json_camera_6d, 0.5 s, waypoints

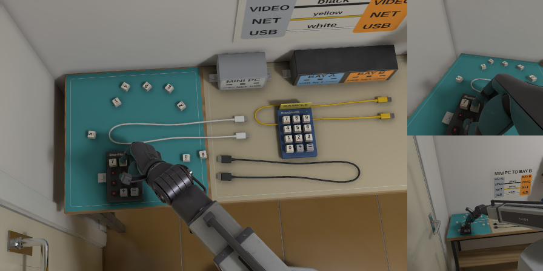R -199 79 1317, -59 38 71, -4 -90 44, 12, tips 15 26 122, 15 69 123, 6 36 87, -8 31 78, -18 33 70. Base. Camera 1340, 1 -28 -96
{"arm": {"position": [-0.199, 0.079, 1.317], "rotation": [-0.806, -0.233, -0.544, -0.040, -0.895, 0.444], "gripper": 0.012, "thumb": [0.015, 0.026, 0.122], "index": [0.015, 0.069, 0.123], "middle": [0.006, 0.036, 0.087], "ring": [-0.008, 0.031, 0.078], "little": [-0.018, 0.033, 0.070]}, "base": [0.000, 0.000, 0.000]}

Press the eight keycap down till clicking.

{"arm": {"position": [-0.201, 0.084, 1.330], "rotation": [-0.806, -0.234, -0.544, -0.040, -0.895, 0.445], "gripper": 0.012, "thumb": [0.014, 0.025, 0.122], "index": [0.015, 0.070, 0.123], "middle": [0.006, 0.036, 0.086], "ring": [-0.008, 0.031, 0.077], "little": [-0.018, 0.032, 0.070]}, "base": [0.000, 0.000, 0.000]}
